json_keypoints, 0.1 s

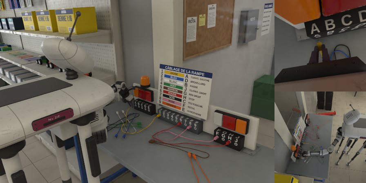R 847 418 49, 43 0 -90, -2 -100 0, 12. Base. Camera -255 -865 800, 63 69 -35, 72 -69 -6
{"arm": {"points": [795.3, 418.5, 157.5, 847.5, 433.9, 49.4, 846.9, 402.0, 49.3]}, "base": [0.0, 0.0, 0.000]}

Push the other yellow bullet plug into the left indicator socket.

{"arm": {"points": [802.7, 417.9, 158.5, 855.0, 427.5, 50.4, 854.6, 407.5, 50.3]}}
